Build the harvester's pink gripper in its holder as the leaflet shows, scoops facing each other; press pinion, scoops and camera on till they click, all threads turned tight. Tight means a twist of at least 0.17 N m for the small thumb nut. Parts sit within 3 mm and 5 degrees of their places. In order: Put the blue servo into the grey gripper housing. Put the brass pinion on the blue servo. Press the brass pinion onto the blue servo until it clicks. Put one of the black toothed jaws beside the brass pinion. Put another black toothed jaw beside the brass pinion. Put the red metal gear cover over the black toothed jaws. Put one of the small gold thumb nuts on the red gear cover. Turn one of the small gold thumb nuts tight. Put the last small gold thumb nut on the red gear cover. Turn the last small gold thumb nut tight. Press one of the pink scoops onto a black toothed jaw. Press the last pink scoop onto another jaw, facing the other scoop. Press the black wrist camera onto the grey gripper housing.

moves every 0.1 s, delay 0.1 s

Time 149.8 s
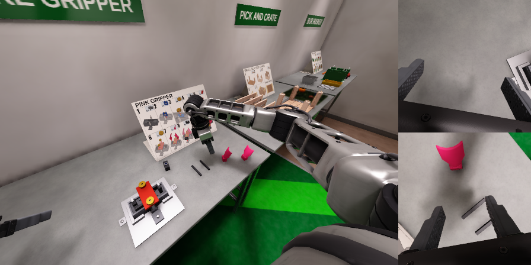C538 R516606354532595504517498401058e562554322 L394591278494581559600500510110e391574179

R531519511502505496500
R517521506501503498500
R507515502
hold
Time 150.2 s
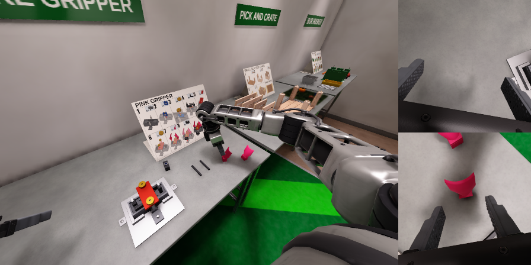C538 R527614358537593503510499400058e569555320 L394591278494581558600500510110e391574179

hold
R499500500
R500502500
R503512500
R506522500
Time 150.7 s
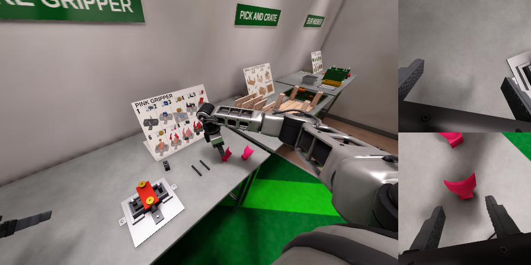C538 R528615358537593504510500401058e569556320 L394591278494581558600500510110e391574179

R507529500
R506530500
R504526499
R502519499
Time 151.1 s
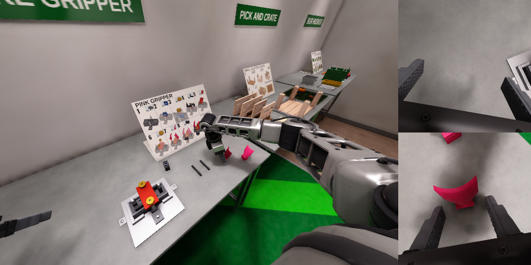C538 R530627358537593503510499401058e569560318 L394591278494581558600500510110e391574179

R500510500501500500500
hold
R500500500
hold
R501500500500500500460
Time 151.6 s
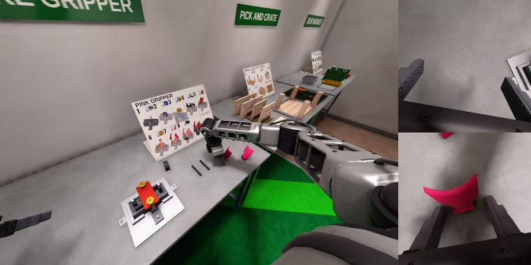C538 R531631358537593504510500401058e569562318 L394591278494581558600500510110e391574179

R500500500500500500460
R500500500500500500460
R500500500500500500475
hold
